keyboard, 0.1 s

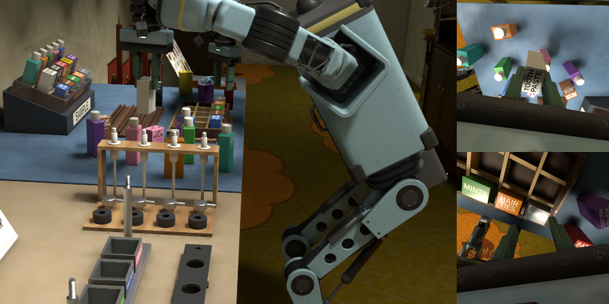R 2 421 1940, 0 100 0, -56 0 83, 52. L -172 320 1458, 0 100 0, -97 0 25, 29. Base. Camera 525, 1 31 95, 100 -4 0

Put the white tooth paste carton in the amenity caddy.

R> d1 w6 e8 L> d5 r1 w13 e8 x6
